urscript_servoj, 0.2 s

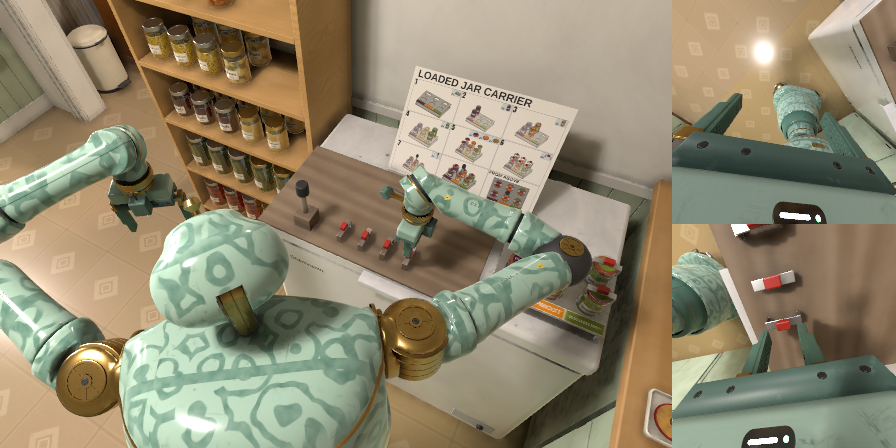R joints 94 74 -85 125 -127 109 -39, 400 -327 83, 0 0 -100, 82 -57 0, 38. L joints 128 51 -93 115 156 -122 108, 419 218 248, 0 0 -100, 0 -100 0, 110. Torso joints 274. Base. Camera -171 -121 968, 60 -3 -80, -10 -99 -4
servoj([1.6346, 1.2924, -1.4806, 2.1873, -2.2202, 1.9101, -0.6858]) # right
rq_move(168) # right
servoj([2.2285, 0.8881, -1.6306, 2.0147, 2.7181, -2.1340, 1.8865]) # left
rq_move(0) # left
set_torso([0.274])
set_base([0.000, 0.000, 0.0000])

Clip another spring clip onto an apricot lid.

servoj([1.6117, 1.2912, -1.4851, 2.1867, -2.2266, 1.8833, -0.6700]) # right
set_base([0.000, 0.000, 0.0001])
